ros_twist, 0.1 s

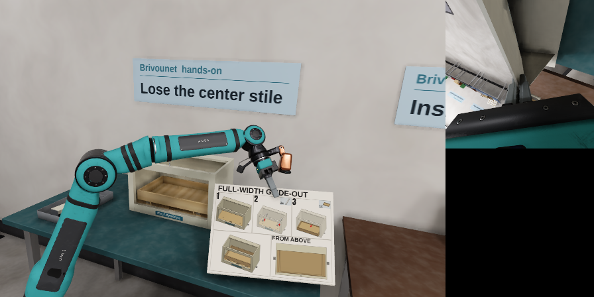R 328 -781 284, -42 -46 -78, 86 7 -50, 3. Base. Camera -608 -729 687, 96 15 -26, 16 -99 4

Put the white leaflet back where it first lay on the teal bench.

twist: {linear: {x: 0.099, y: 0.064, z: 0.001}, angular: {x: 0.03, y: -0.02, z: -0.44}}
gripper: {position: 0.000}
cmd_vel: {linear: {x: 0.000, y: 0.000}, angular: {z: 0.00}}
